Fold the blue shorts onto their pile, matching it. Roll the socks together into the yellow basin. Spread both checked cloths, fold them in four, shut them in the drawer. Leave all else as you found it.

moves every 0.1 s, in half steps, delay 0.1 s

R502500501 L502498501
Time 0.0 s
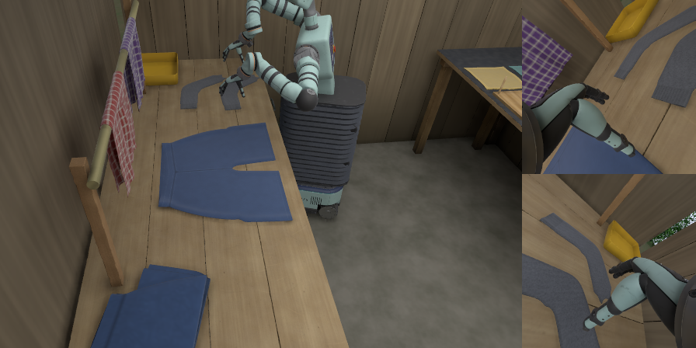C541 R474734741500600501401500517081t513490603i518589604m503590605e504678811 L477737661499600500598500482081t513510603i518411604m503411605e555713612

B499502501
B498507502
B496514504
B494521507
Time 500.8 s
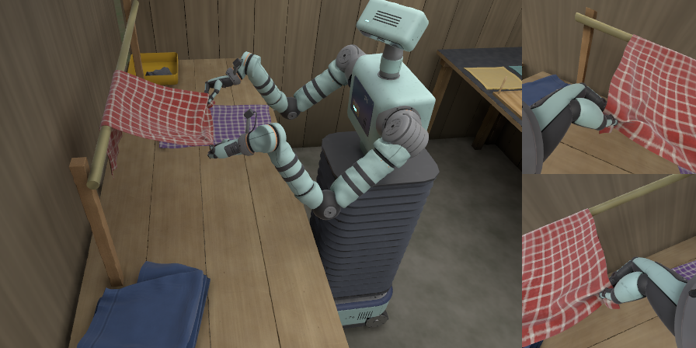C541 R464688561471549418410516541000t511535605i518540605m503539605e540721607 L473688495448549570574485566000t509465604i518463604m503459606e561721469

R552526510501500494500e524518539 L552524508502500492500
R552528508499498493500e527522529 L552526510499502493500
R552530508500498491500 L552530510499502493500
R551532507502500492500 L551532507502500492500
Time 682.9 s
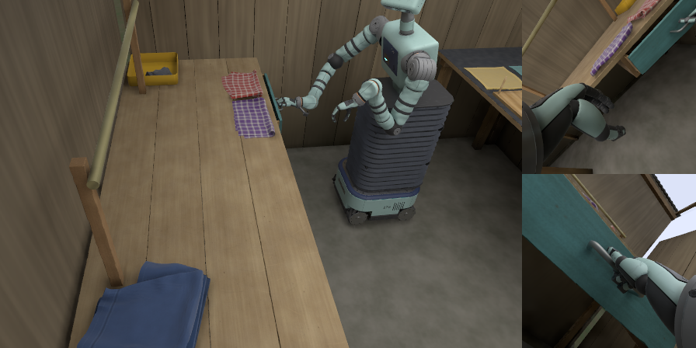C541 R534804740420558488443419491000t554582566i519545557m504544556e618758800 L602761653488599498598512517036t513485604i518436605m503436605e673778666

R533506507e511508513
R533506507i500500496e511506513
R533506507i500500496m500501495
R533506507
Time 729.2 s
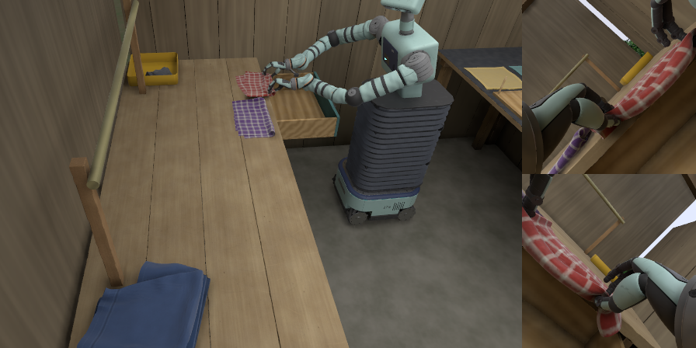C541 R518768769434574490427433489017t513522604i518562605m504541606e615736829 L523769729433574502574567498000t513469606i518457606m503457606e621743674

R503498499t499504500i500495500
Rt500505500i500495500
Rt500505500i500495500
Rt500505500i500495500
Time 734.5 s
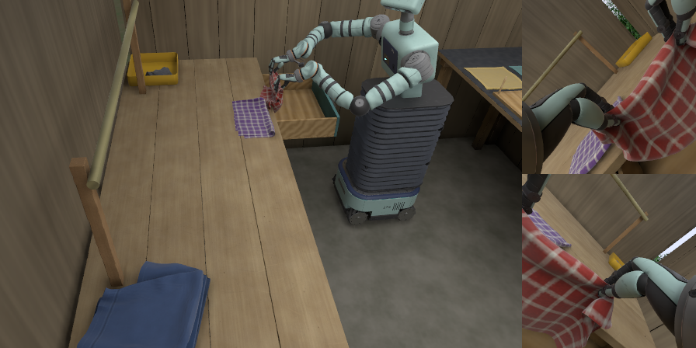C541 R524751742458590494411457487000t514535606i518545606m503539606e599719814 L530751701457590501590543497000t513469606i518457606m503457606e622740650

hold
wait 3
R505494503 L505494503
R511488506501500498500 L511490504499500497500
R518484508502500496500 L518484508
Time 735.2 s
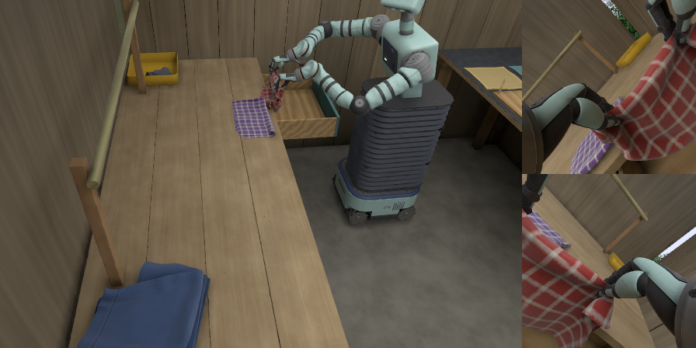C541 R525749743458591494410458487000t514535606i518545606m503539606e599718815 L531750702458591501591542497000t513469606i518457606m503457606e622740650

R524484506500500496500 L523482508499500497500
R526486507500500496500 L527488508500500496500
R528492507 L528492507500500496500
R528498507500500496500 L527496506500500496500
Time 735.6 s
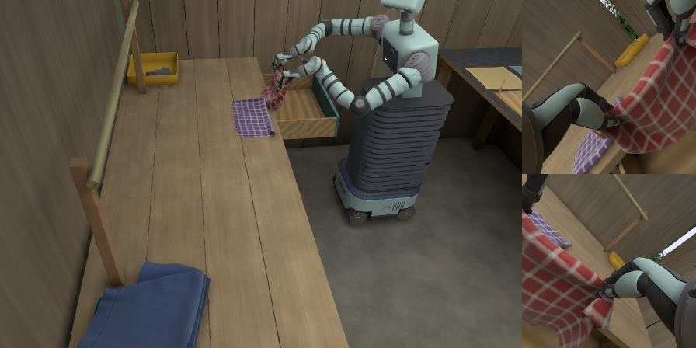C541 R530747744461592494409460487000t514536606i518545606m503539606e601717818 L537747703461592501592539497000t513469606i518457606m503457606e623742650

R529500505501500494500 L528500504500500496500
R530502503501500494500 L529502505498500495500
R530502503 L529504505498500495500
R525504505502500496500 L526504503500500496500
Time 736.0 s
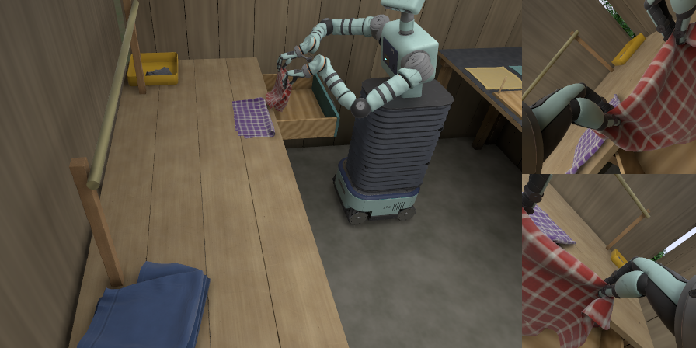C541 R536747745464593495408464486000t514536606i518545606m503539606e602717821 L543748705464593501593536497000t513469606i518457606m503457606e624744650

R517504502 L520504502
R509502500 L511502501
R504500500499500497500
hold
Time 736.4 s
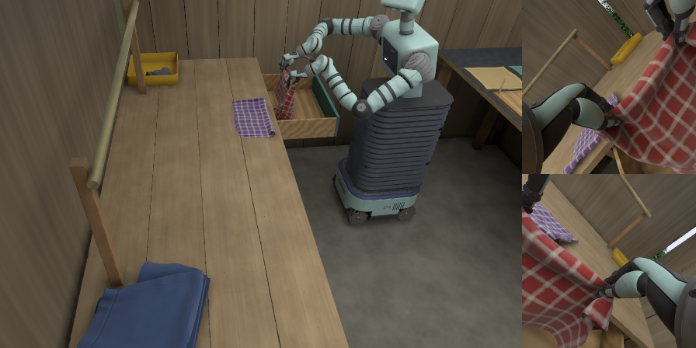C541 R539748746466594495407465486000t514536606i518545606m503539606e602717822 L545748705465594501594535497000t513469606i518457606m503457606e625746650

hold
hold
hold
hold
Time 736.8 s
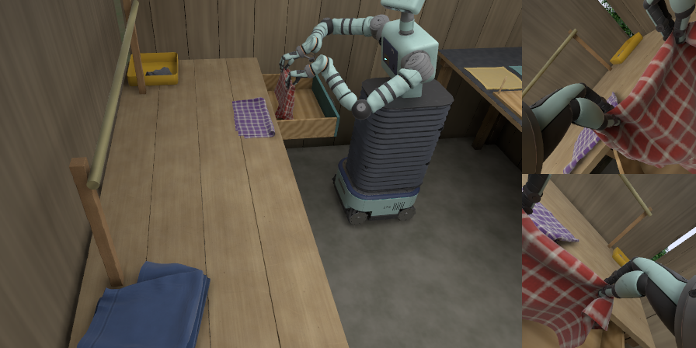C541 R539748746466594495407466486000t514536606i518545606m503539606e602717822 L545748705465594501594535497000t513469606i518457606m503457606e625745650

hold
hold
hold
hold
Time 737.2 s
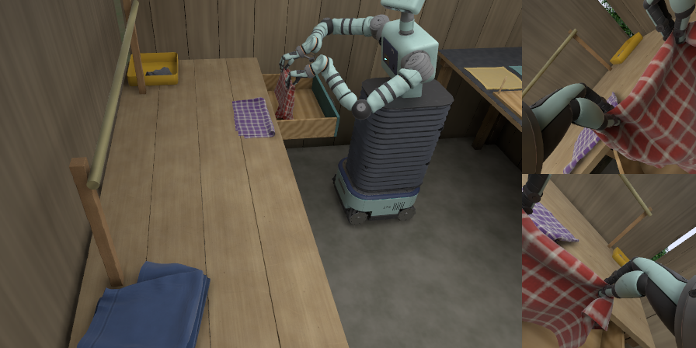C541 R539748746466594495407466486000t514536606i518545606m503539606e602717822 L545748705465594501594535497000t513469606i518457606m503457606e625745650

hold
hold
hold
hold
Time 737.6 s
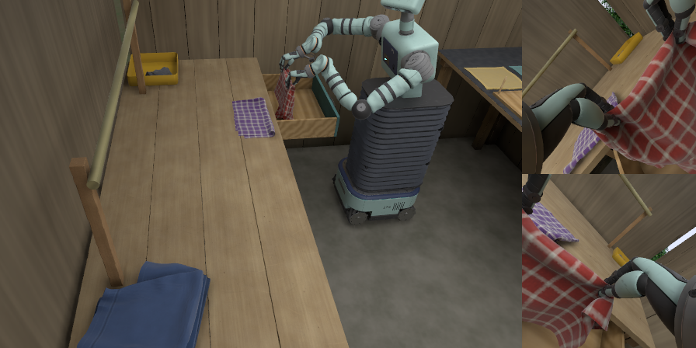C541 R539748746466594495407466486000t514536606i518545606m503539606e602717822 L545748705465594501594535497000t513469606i518457606m503457606e625745650

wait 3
R504486500500500504500 L504488500
R507472499501500507500e498486504 L506472501500500504500
R509456500500500509500e499478506 L507456499500500509500e493488496
R509444500499500511500e501478507 L507444499500500512500e491484495
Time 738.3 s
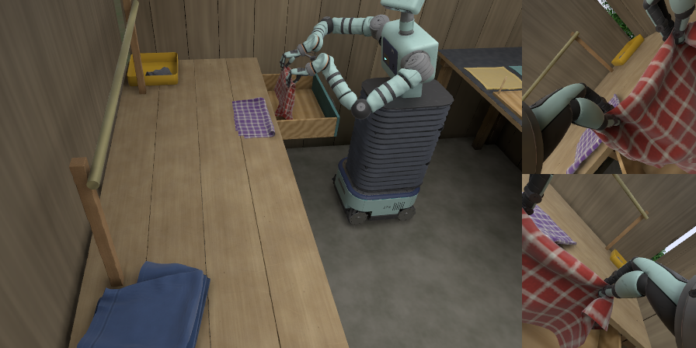C541 R539742746462592495409461486000t514536606i518545606m503539606e602714823 L546743705462592501592538497000t513469606i518457606m503457606e624744650

R507440499498500512500e499480506 L506440501501500514500e490484497
R504442500498500512500e500480504 L506442501499500513500e489486499
R504440500498500512500 L504440500499500513500e488484500
R503440499499500513500 L503438499499500513500e488480500
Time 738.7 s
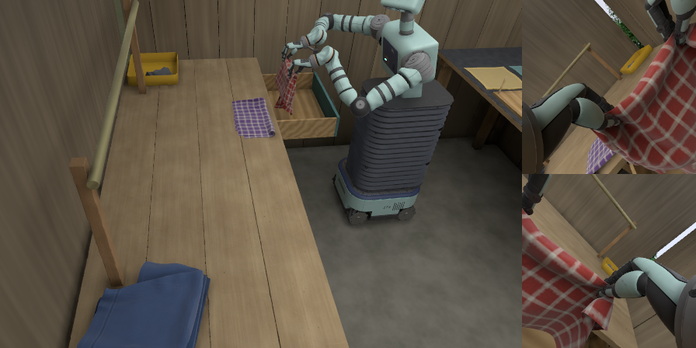C541 R540729746454588493413453487000t514535606i518545606m503538606e602709824 L546730705453588501588547497000t513469606i518457606m503457606e622741650

R502440496498500515500 L502438496499500513500e488480498
R500438496497500514500 L499438493501500514500e488478498
R498440492498500512500 L498442492501500514500e489478496
R496442491498500512500 L496440491499500513500e489474494
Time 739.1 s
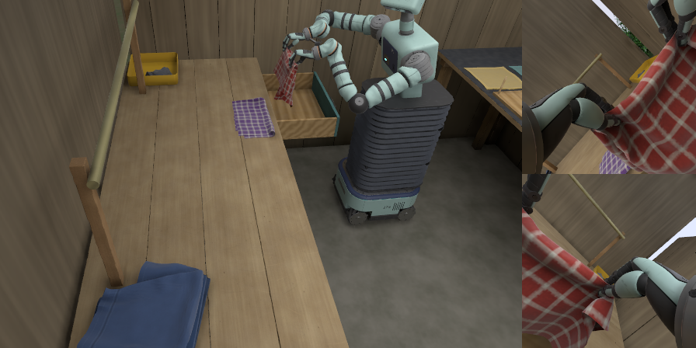C541 R539716745445583492418444488000t514535606i518545606m503538606e601705823 L545716704444583502583556498000t513469606i518457606m503457606e619736649

R497442489498500512500 L497444489500500512500e489476494
R496446486498500512500m502487491 L496446486502500513500e491476491
R496450482498498512500 L496448482500500512500
R495450477499496511500 L495450477499500511500
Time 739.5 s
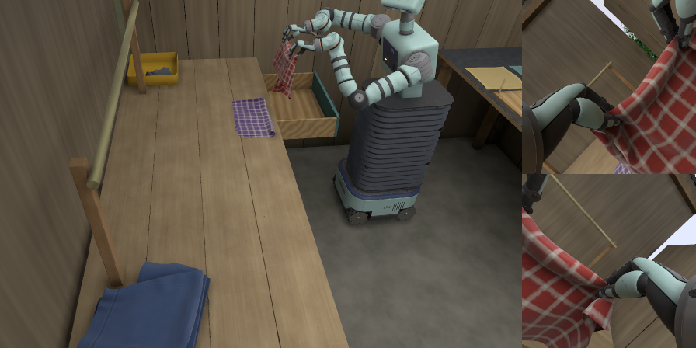C541 R537704742438578490423437488000t514535606i518544606m503539606e600701820 L544704701437578502578563498000t513469606i518457606m503457606e617731648

R494450469500494509500 L494452469500500509500
R493452464499494511500 L493452462501500510500
R494456458497494510500 L494456458501500510500
R495460456498496508500 L493460455500500509500
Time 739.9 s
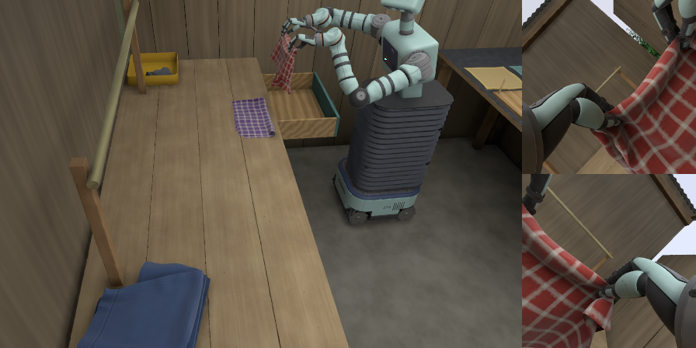C541 R535693734433573487428432486000t514535606i518544606m503539606e597698814 L542694693432573502573568498000t513469606i518457606m503457606e617726643

R495466463498496508500 L494466460501500507500
R497476473 L498476471
R499488486 L501488487501500503500
R500498496501500503500 L502496496
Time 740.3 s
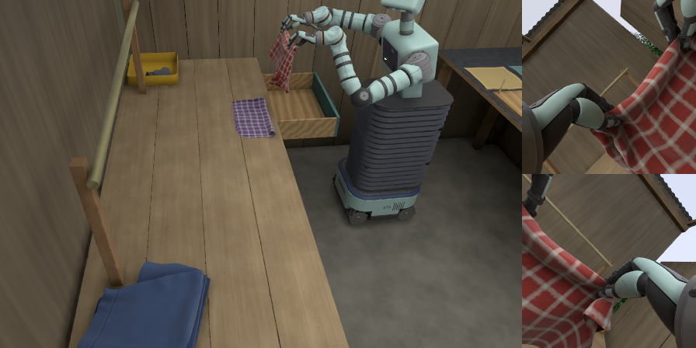C541 R534688728431571485431429485000t514535606i518544606m503539606e594697808 L540688687429571502571571498000t513469606i518457606m503457606e618724639

R503500499
hold
hold
hold
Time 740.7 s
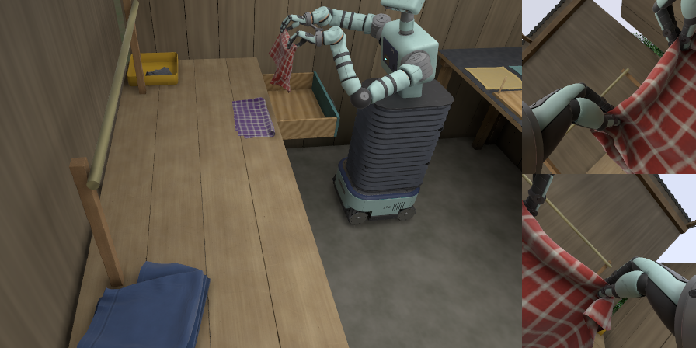C541 R534688728430570485431429485000t514535606i518544606m503539606e594697808 L540688687429571502571571498000t513469606i518457606m503457606e618724639

R504500502
hold
hold
hold
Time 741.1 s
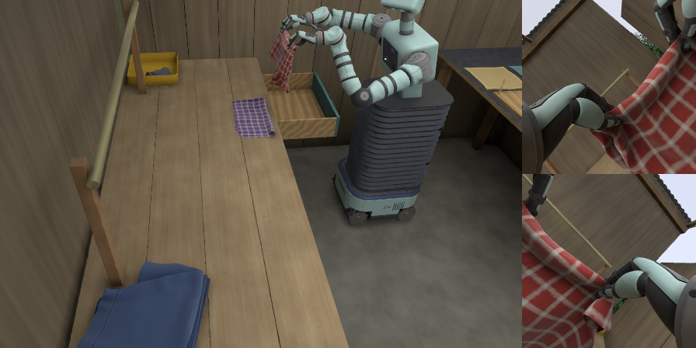C541 R534688728430570485431429485000t514535606i518544606m503539606e594697808 L540688687429571502571571498000t513469606i518457606m503457606e618724639

hold
hold
hold
hold
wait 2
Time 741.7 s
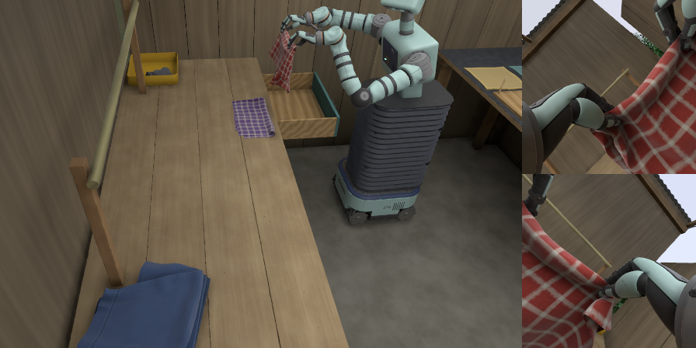C541 R534688728430570485431429485000t514535606i518544606m503539606e594697808 L540688687429571502571571498000t513469606i518457606m503457606e618724639

hold
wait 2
B501503500
B502511500
B503521499
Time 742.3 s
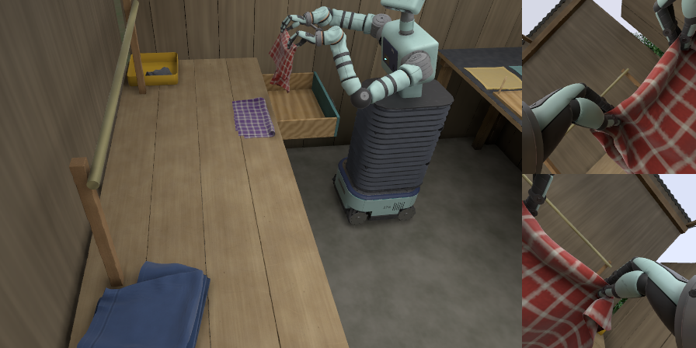C541 R534688727430570485431429485000t514535606i518544606m503539606e594697806 L540688686429571502571571498000t513469606i518457606m503457606e618724637

B505530498
B506539498
B508547498
B509553498
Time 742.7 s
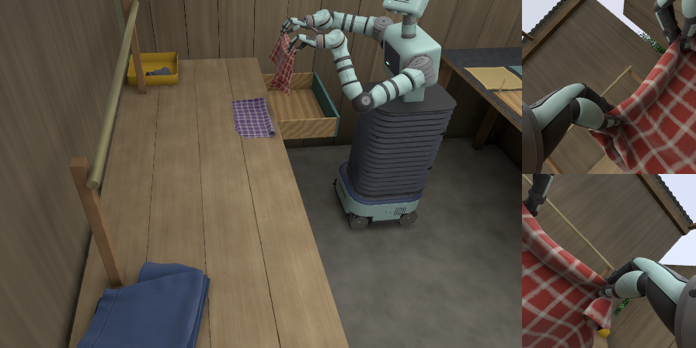C541 R534688713430570485431429485000t514535606i518544606m503539606e595697790 L540688672429571503571571498000t513469606i518457606m503457606e617724621

B510558497
B510563497
B511566497
B511567497
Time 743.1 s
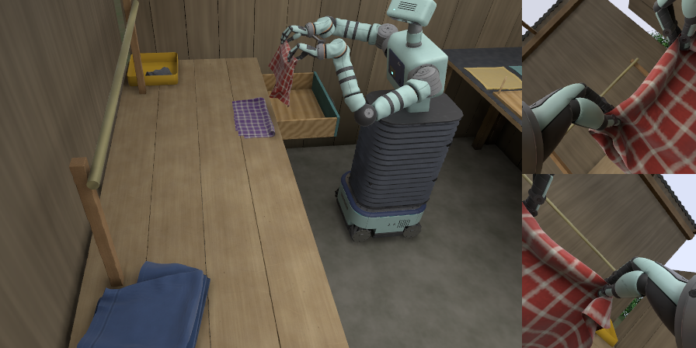C541 R533688688430570486431429486000t514535606i518544606m503539606e594697764 L539688647429571503571571497000t513469606i518457606m503457606e616724594

B511566497
B511565497
B510562497
B509557498
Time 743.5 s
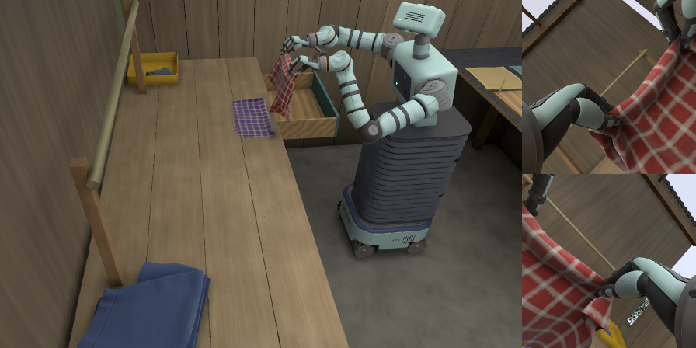C541 R532688660430570487431429486000t514535606i518544606m503539606e594697736 L537688618429571504570571496000t513469606i518457606m503457606e614724566

B508551498
B507544498
B506536498
L502498505 B505527499
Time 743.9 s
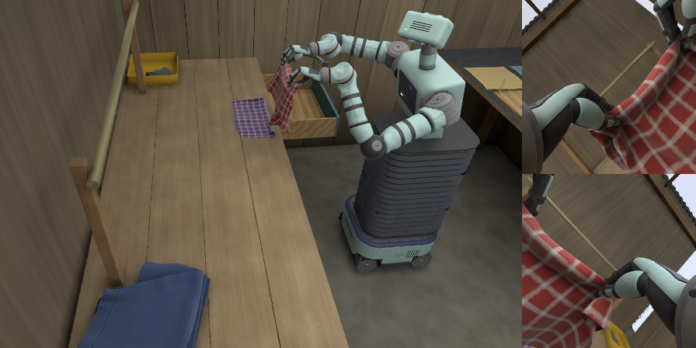C541 R531688639430570488431429487000t514535606i518544606m503539606e594697716 L536689597429571505570571496000t513469606i518457606m503457606e613724546

B503518500
B501509500
B503505499
B509508498
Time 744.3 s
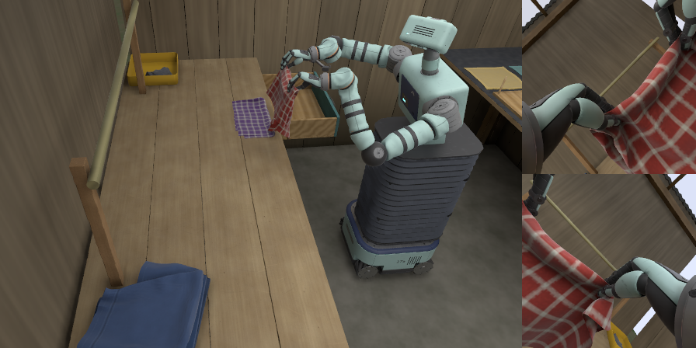C541 R531688632430570488431429487000t514535606i518544606m503539606e593697711 L536688591429571505570571496000t513469606i518457606m503457606e612724541

B517515496
B525523494
B532529492
B538534491
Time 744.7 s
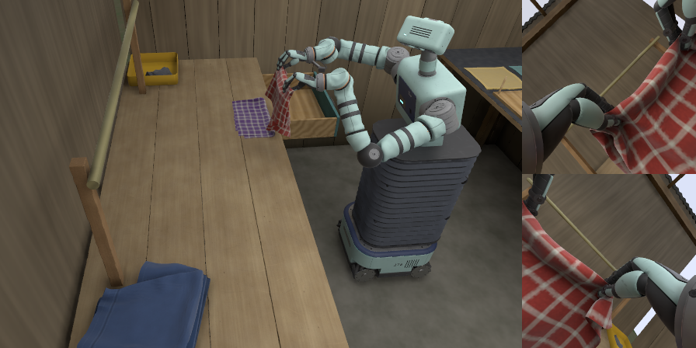C541 R523688627430570488431429488000t514535606i518544606m503539606e586697702 L528688585429571505570571495000t513469606i518457606m503457606e601724532

B542539490
B545542489
B548544489
B549545489
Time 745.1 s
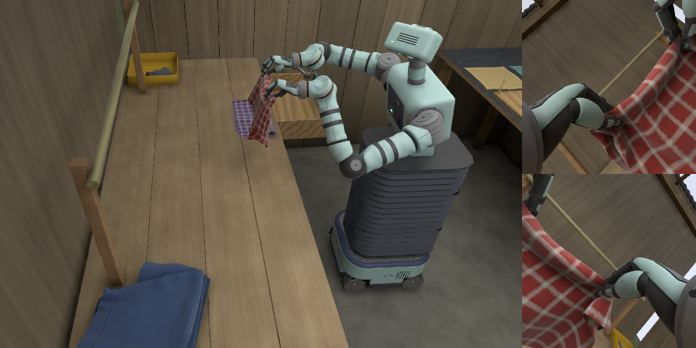C541 R506688613429570491431429490000t514535606i518544606m503539606e570697686 L509688571430571508570571493000t513469606i518457606m503457606e580724515

B548545488
B547543488
B544540490
B540537491
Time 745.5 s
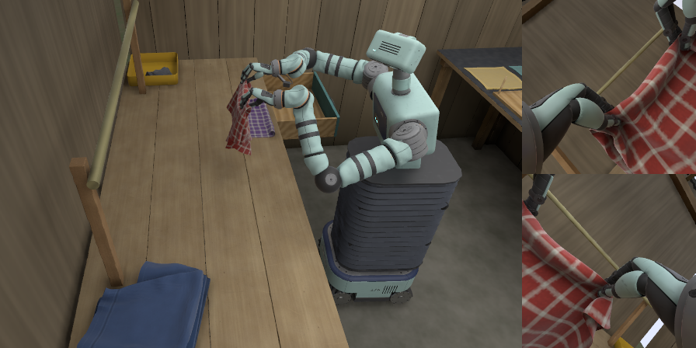C541 R487688597429570493430429492000t514535606i518544606m503539606e554697669 L488688556430571510570571490000t513469606i518457606m503457606e558724498

B535533492
B529527493
B522520495
B514513497
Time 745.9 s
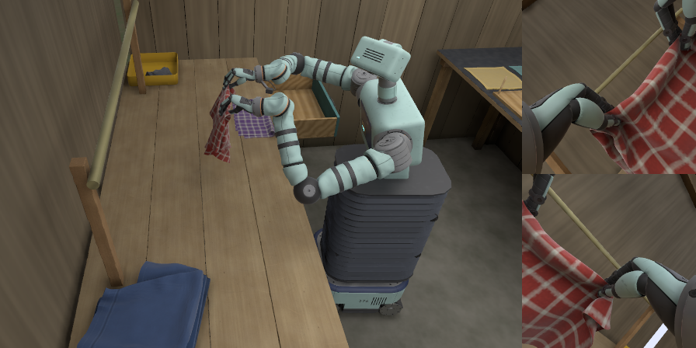C541 R473688587429570495430429494000t514535606i518544606m503538606e543697658 L473689545430571512570571489000t513469606i518457606m503457606e544724487

B506506498
hold
hold
hold
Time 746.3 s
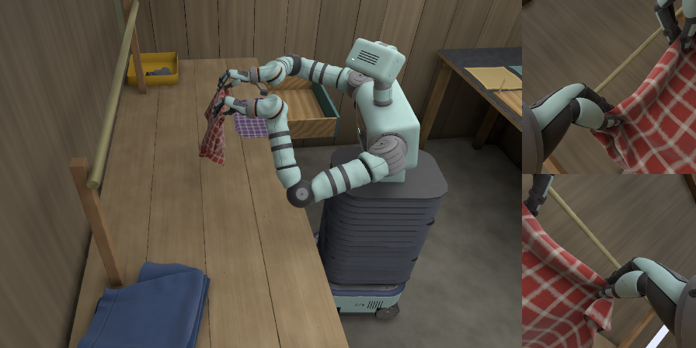C541 R471688586429570495430429494000t514535606i518544606m503538606e542697657 L471688544430570512569571488000t513469606i518457606m503457606e542724486

hold
hold
hold
hold
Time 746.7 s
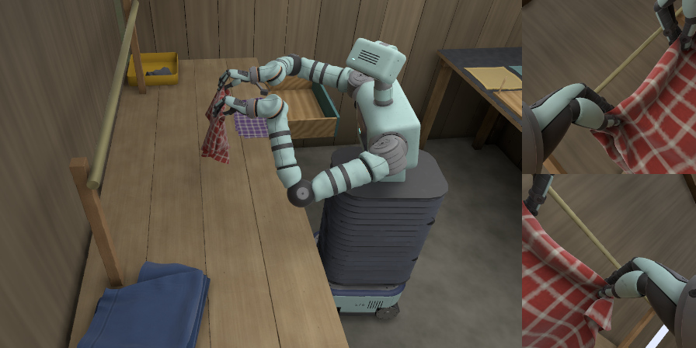C541 R470688586429570495430429494000t514535606i518544606m503538606e542697657 L471689544430571512570571488000t513469606i518457606m503457606e542724486

hold
hold
hold
hold
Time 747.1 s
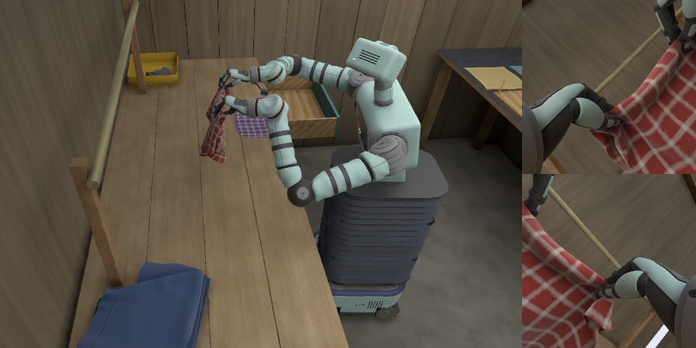C541 R471688586429570495430429494000t514535606i518544606m503538606e542697657 L471688544430571512570571488000t513469606i518457606m503457606e542724486

hold
hold
hold
hold
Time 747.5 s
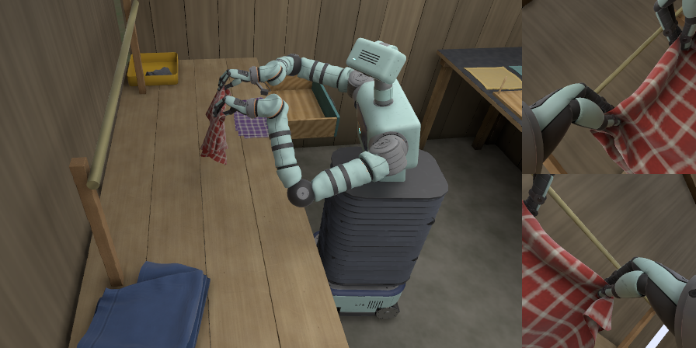C541 R471688586429570495430429494000t514535606i518544606m503538606e542697657 L471688545430571512570571488000t513469606i518457606m503457606e542724486

hold
hold
hold
hold
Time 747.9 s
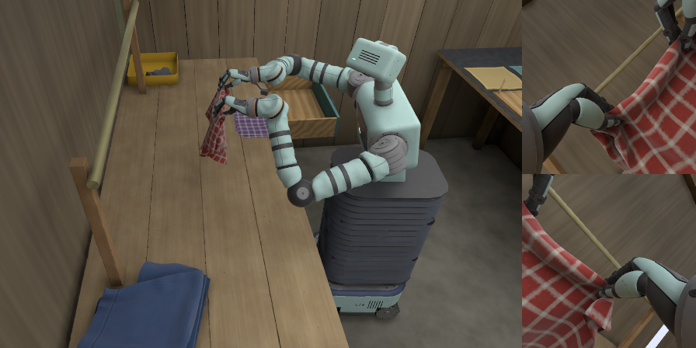C541 R471688586429570495430429494000t514535606i518544606m503538606e542697657 L471688545430571512570571488000t513469606i518457606m503457606e542724486

hold
hold
hold
hold
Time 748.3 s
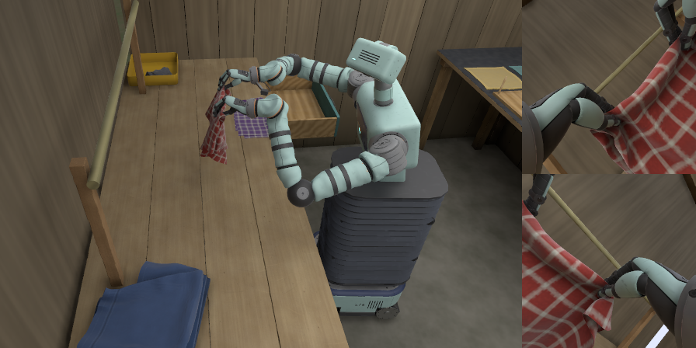C541 R471688586429570495430429494000t514535606i518544606m503538606e542697657 L471688545430571512570571488000t513469606i518457606m503457606e542724486

hold
hold
hold
hold
